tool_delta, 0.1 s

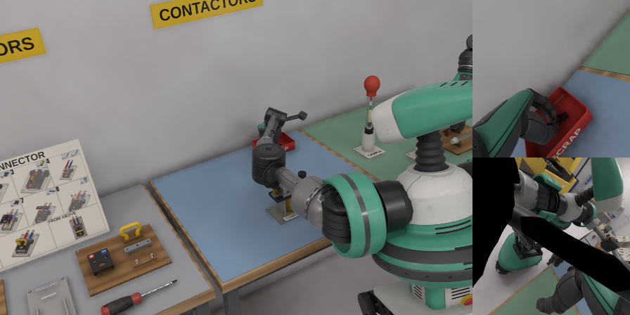R 621 673 1252, 0 100 1, -57 0 -82, 72, tips 15 3 124, 23 90 126, 6 91 125, -10 40 66, -21 39 59. L 65 872 1545, -1 99 14, 17 14 -98, 9, tips 15 -34 124, 24 -61 125, 6 -55 124, -10 -43 56, -22 -42 51. Base. Camera 896, -5 51 86, 100 9 0

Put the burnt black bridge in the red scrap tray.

R500500500500500500499i500500500m500500500l500500500 L500500502500500500504t500502500i500498500m500496501r500500500l500500500 B500500500
